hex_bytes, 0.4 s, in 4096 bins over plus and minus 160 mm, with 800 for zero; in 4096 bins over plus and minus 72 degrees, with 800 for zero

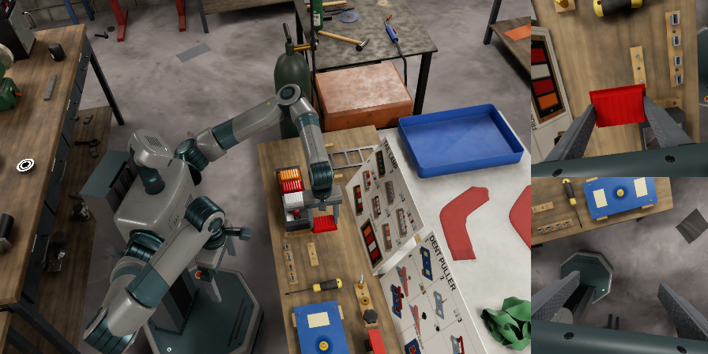R -227 1095 640, 0 100 0, -27 0 -96, 128. L 59 1407 1014, 1 100 -1, -99 1 -10, 75. Base. Camera 1541, -8 75 66, 99 11 0

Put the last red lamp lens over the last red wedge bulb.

8008008008008008000003C6AF68438038007EF7E1800800800
